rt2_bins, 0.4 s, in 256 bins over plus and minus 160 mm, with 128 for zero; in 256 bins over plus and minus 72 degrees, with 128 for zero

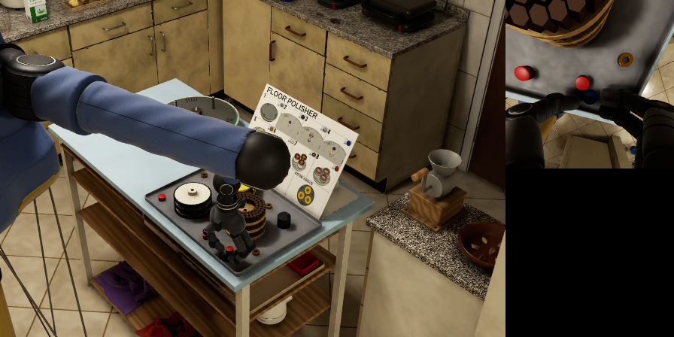R 379 -554 24, 0 0 -100, -11 -99 0, 29, tips 0 -27 158, 15 25 160, -15 25 160. Base. Camera -885 -1337 1393, 71 40 -58, 49 -87 1

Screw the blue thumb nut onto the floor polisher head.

0 129 127 121 128 128 128 207 128 128 128 128 128 128 128 128 128 128 128 128
